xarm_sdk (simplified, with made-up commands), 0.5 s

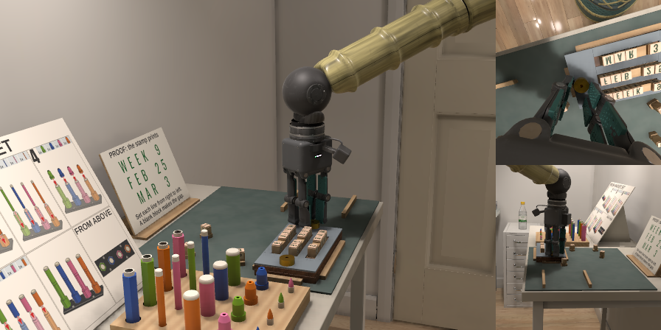R 668 66 831, -1 0 -100, -15 99 0, 29. Camera -220 688 1236, 84 -47 -27, -49 -87 -3
arm.set_servo_cartesian([668.3, 65.9, 831.2, -179.9, -0.3, -171.5])
arm.set_gripper_position(219)

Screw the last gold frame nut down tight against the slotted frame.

arm.set_servo_cartesian([667.2, 69.6, 830.4, -180.1, -0.2, -160.1])
arm.set_gripper_position(159)
